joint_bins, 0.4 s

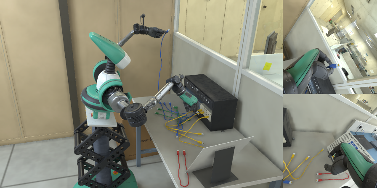R joints 130 84 -102 124 -112 86 -98, 485 -346 1048, 13 16 -98, 77 -64 0, 14, tips 15 26 124, 15 67 125, 7 44 74, -10 40 66, -21 39 59. L joints 132 74 -72 112 -113 72 -42, 530 291 1387, 81 -58 -10, -55 -80 23, 1, tips 13 -36 123, 16 -58 125, 7 -45 63, -10 -42 56, -22 -42 51. Torso joints 213. Base. Camera -137 -1617 1776, 22 88 -41, 97 -24 0

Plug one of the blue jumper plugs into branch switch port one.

128 128 128 128 128 128 128 39 128 128 128 128 128 128 128 128 128 128 128 128 128 128 128 133 118 132 156 115 156 161 0 128 128 128 128 128 128 128 128 128 128 128 128 128 128 128 128 128 128 128
